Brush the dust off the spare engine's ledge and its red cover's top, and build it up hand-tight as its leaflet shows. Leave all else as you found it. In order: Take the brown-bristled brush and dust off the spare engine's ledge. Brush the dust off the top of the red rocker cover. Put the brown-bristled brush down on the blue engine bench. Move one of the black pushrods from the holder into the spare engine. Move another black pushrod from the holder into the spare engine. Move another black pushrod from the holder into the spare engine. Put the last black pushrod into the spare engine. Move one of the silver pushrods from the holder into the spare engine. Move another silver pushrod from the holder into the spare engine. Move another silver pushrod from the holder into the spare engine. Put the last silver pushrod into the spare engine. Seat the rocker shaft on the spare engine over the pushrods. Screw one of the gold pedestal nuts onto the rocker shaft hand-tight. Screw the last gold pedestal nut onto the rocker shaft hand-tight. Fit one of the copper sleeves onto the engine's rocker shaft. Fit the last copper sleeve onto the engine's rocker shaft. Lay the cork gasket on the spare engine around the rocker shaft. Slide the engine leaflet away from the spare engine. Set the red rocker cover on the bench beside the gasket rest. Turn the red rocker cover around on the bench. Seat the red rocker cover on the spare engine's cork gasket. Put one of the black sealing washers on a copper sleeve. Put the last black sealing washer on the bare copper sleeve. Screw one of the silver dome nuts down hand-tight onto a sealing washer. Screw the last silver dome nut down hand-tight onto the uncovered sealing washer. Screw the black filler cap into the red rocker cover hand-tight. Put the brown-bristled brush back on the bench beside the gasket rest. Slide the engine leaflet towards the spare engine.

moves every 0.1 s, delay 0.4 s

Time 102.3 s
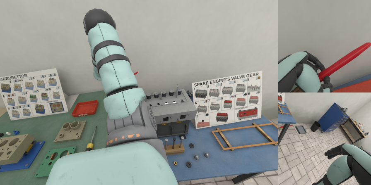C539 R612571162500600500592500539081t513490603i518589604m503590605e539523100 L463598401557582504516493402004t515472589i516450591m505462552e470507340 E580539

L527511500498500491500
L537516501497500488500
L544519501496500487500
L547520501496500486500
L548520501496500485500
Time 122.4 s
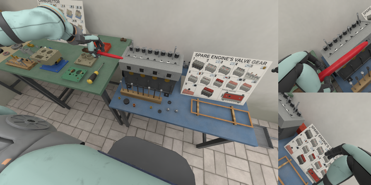C557 R613564298500600500513500599081t513490603i518589604m503590605e630522204 L455574349520597491466498406004t515473590i515451590m505462552e381525284 E520552

L505510496
L512522493
L518532491500499500500
L522538489500497500500
L524540487500497500500
L524540486501497500500
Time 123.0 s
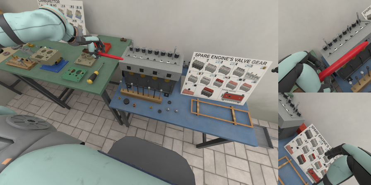C557 R613564298500600500513500599081t513490603i518589604m503590605e630522204 L456576348520597491466498406004t515473590i515451590m505462552e381527285 E520552

L524540485501497500500
L524539484501498501500
L524539484501498501500
L524540485501497500500
L523541485500497500500
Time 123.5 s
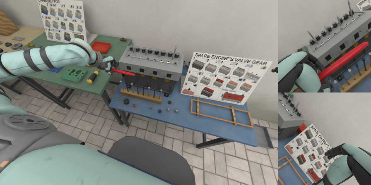C557 R613564298500600500513500599081t513490603i518589604m503590605e630522203 L468598342520598491470498405004t515473590i515451590m505462552e384550294 E520552

L522541484500497500500
L520541483501497500500
L518542482501498500500
L517542482501498500500
L516542482501497501500
